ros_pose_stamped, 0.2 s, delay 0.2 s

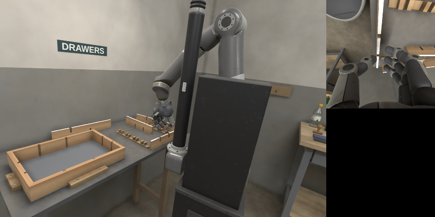R 228 357 121, 39 3 -92, 16 98 10, 20, tips 0 -23 176, 30 20 178, 0 20 178, -30 20 178. Base. Camera -656 -46 499, 87 42 -27, 46 -88 10
pose: {position: {x: 0.2278, y: 0.3572, z: 0.1210}, orientation: {x: 0.090, y: 0.976, z: 0.033, w: 0.196}}
gripper: {position: 0.0199}
thumb: {thumb_x: 0.0000, thumb_y: -0.0230, thumb_z: 0.1756}
index: {index_x: 0.0303, index_y: 0.0202, index_z: 0.1778}
middle: {middle_x: 0.0000, middle_y: 0.0202, middle_z: 0.1778}
ring: {ring_x: -0.0303, ring_y: 0.0202, ring_z: 0.1778}
base: {forward: 0.0000, left: 0.0000, turn_left: 0.000}

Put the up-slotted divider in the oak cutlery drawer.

pose: {position: {x: 0.2248, y: 0.3551, z: 0.1058}, orientation: {x: 0.088, y: 0.977, z: 0.029, w: 0.195}}
gripper: {position: 0.0202}
thumb: {thumb_x: 0.0000, thumb_y: -0.0229, thumb_z: 0.1757}
index: {index_x: 0.0303, index_y: 0.0209, index_z: 0.1780}
middle: {middle_x: 0.0000, middle_y: 0.0209, middle_z: 0.1780}
ring: {ring_x: -0.0303, ring_y: 0.0209, ring_z: 0.1780}
